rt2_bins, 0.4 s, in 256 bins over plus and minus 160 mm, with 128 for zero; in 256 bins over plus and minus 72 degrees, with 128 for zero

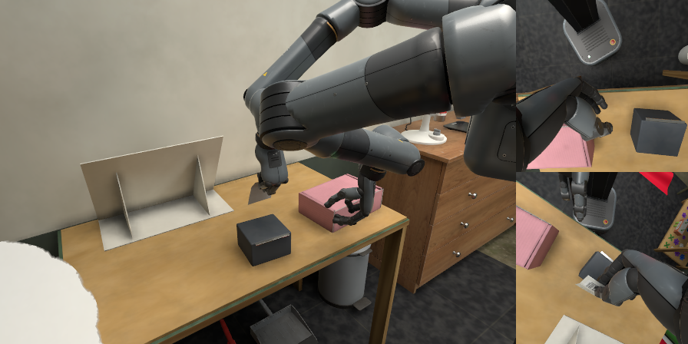R 546 -4 218, 60 -37 -71, -61 36 -71, 0, tips 16 39 123, 24 50 125, 6 52 123, -13 42 57. L 378 -68 143, 82 14 -55, 54 10 83, 28, tips 17 -24 124, 26 -69 125, 6 -69 124, -13 -40 67. Base. Camera 135 641 592, 51 -75 -41, -84 -55 -3

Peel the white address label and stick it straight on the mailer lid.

0 136 43 128 128 129 135 255 128 128 128 128 128 128 128 128 128 128 128 128 128 128 128 128 128 128 180 128 128 128 128 128 128 128 128 128 128 128 128 128 128 128
